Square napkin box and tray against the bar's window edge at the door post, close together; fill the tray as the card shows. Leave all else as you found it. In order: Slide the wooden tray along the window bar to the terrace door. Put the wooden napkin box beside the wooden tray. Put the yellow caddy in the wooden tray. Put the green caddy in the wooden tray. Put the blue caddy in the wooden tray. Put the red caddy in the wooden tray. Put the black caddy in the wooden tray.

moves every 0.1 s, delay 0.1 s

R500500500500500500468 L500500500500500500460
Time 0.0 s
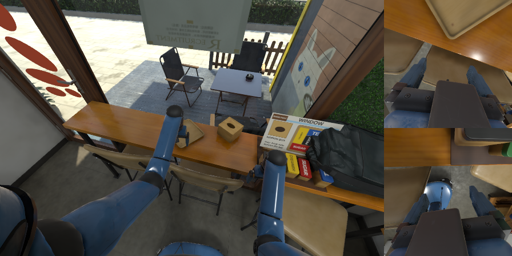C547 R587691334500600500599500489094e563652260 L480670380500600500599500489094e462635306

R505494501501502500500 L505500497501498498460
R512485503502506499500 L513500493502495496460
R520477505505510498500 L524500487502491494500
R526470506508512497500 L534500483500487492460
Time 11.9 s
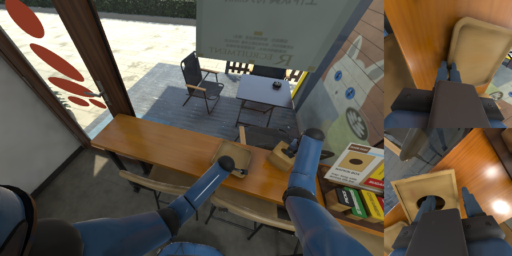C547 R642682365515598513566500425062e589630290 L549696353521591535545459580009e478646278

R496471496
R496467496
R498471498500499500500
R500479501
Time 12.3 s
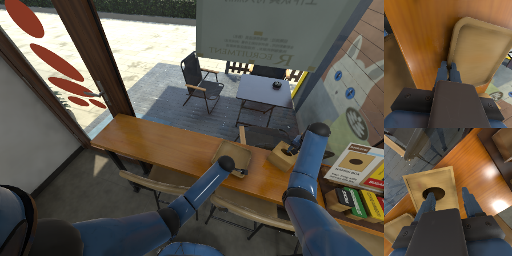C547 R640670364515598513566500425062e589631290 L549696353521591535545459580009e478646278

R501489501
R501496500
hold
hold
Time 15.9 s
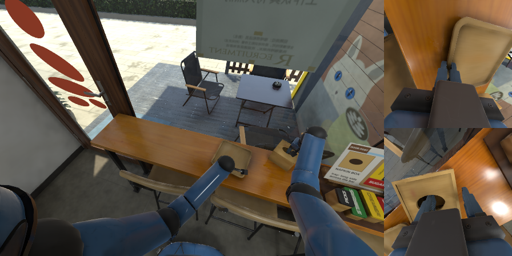C547 R645682367515598513568500426062e592627293 L549696353521591535545459580009e478646278

hold
hold
R498489499
R497479497
R496470496
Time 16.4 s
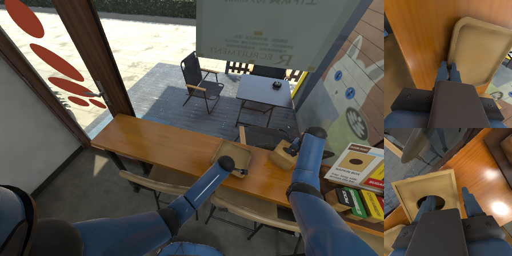C547 R645680367515598513568500426062e592627293 L548696353521591535545459580009e478646278

R495467496500499500500
R498471498
R501479500500498501500
R502488500
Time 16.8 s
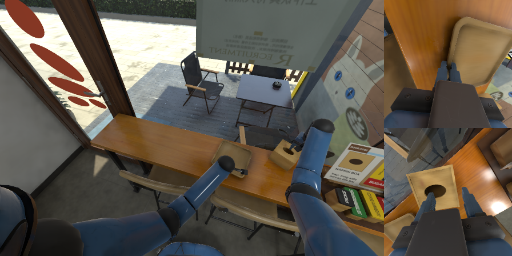C547 R643667366515598514568500427062e592627293 L549696353521591535545459580009e478646278

R501496500
hold
hold
R499512499
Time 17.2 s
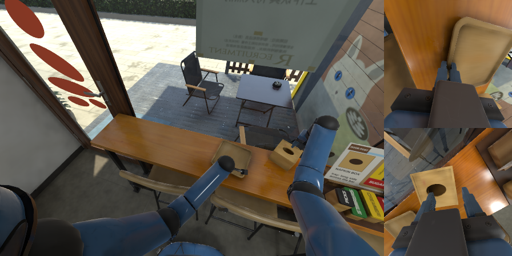C547 R644665366514598514569500428062e592626293 L548696353521591535545459580009e478645278

R499524498
R500530499
R502528502500500499500
R504525503
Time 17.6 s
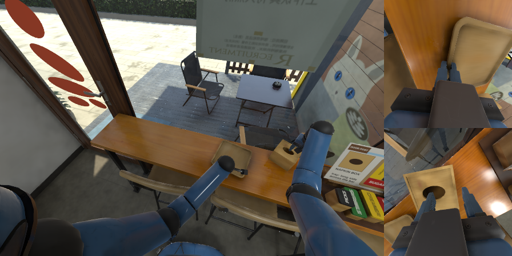C547 R644672366514598514569500428062e592627292 L549696353521591535545459580009e478645278

R505519504
R503510503
hold
hold
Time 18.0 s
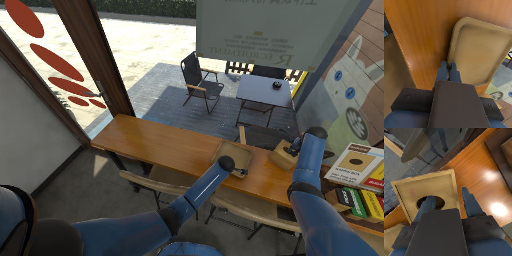C547 R646682368514598514569500428062e592626293 L548696353521591535545459580009e478646278

hold
R500499499500500500460
R500499499500500500460
R500500499500500500460
R500500500500500500460
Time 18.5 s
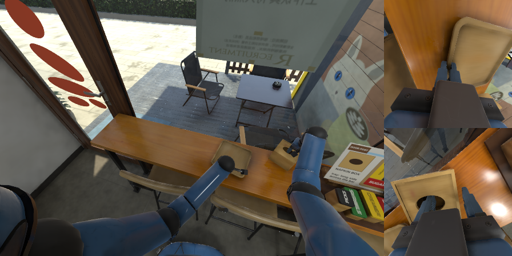C547 R646682368515598514569500428060e592626293 L549696353521591535545459580009e478646278

R500499500500500500460
R500500500500500500490
R499498499501499500490 L500498499
R498488498501498500490 L502497497501497500500
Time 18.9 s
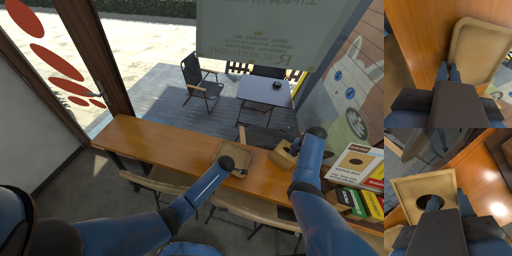C547 R646682368515598513569499428041e593626294 L549696353521591535545459580009e478646278

R495478496500496500500 L505496495501493500500
R489473491500490500500 L508497492500490500500
R483475486500485500500 L508498491500489500500
R479479483500483501500 L507499492501491500500
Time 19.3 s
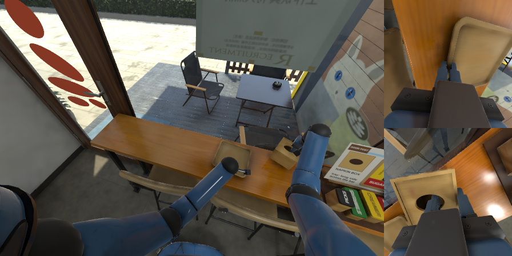C547 R643674366514598515575500434041e591629291 L550695351516592536537460584009e480645277

R477483482500483501500 L505500494501494499500
R476489481500483500500 L503499497500497499500
R477494481500483500500
R481497484500486501500
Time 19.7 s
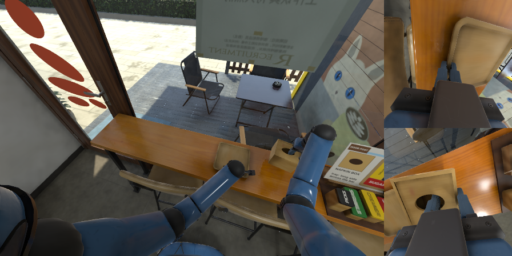C547 R634667358509598518589500455041e586636285 L553695349513592538528460587009e482644277

R486499488500491501500
R492499493500495500500
hold
hold
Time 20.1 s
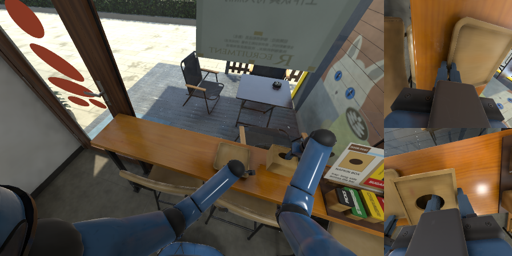C547 R628667353506598519595500469041e583640280 L553695349513592537528460587009e483644277

hold
R500499500 B500501500
B501506500
B503512500
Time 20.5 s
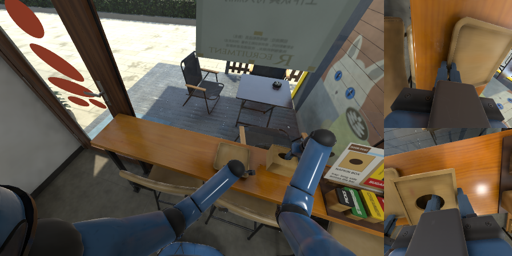C547 R628667353506598519595500470041e583640280 L553695349513592537528461587009e482644277

B505519500
B507525500
B508532500
B510537500
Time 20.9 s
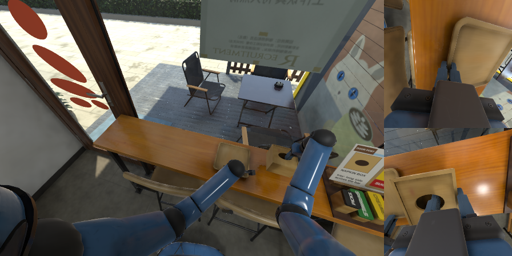C547 R627667353506598519595500470041e582640280 L552696349512592537529461587009e481644278

B511542500
L499499499501499500500 B512547500
B513552499
B514556499
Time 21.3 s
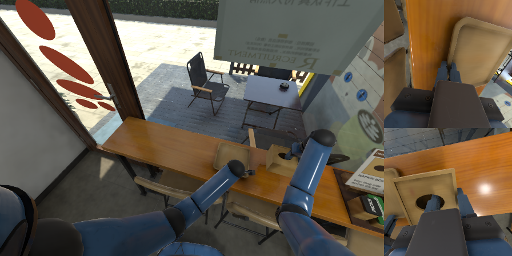C547 R627667353506598519595500470041e583640280 L553696349512592538528460587009e482644277

B515559500
B516563500
B517566500
B517567500
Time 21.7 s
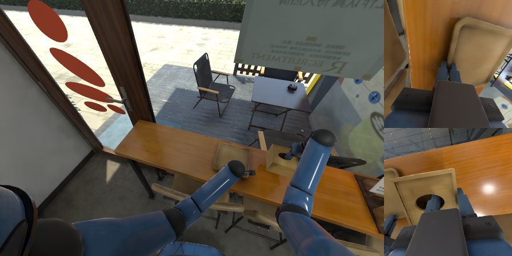C547 R628667353506598519595500470041e579640282 L553696349512592538528460587009e479644279

B518568500
B518569500
B518570499
B517570499
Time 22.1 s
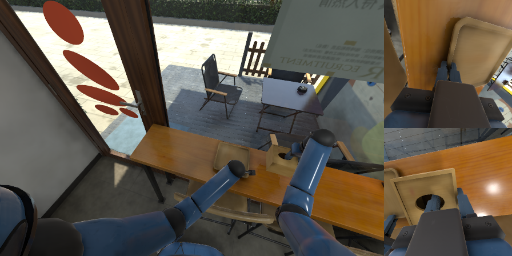C547 R628667353506598519595500470041e583640280 L553696349512592538528460588009e483644277

B517569500
B517567500
B517564500
B516562500
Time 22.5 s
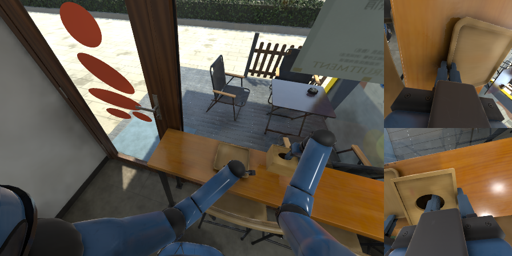C547 R628667353506598519595500470041e584640280 L553696349512592538528460588009e483644277

B515559500
B514555499
B513550500
B511545500
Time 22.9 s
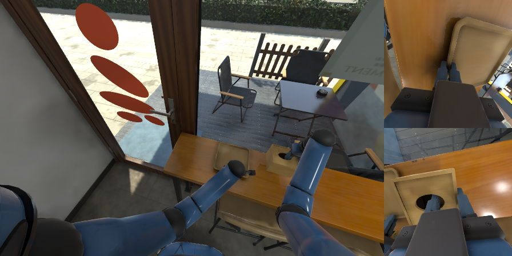C547 R628667353506598519595500470041e584640280 L553696349512592538528460588009e483644277

B510540500
B509535500
B508529500
B506523500
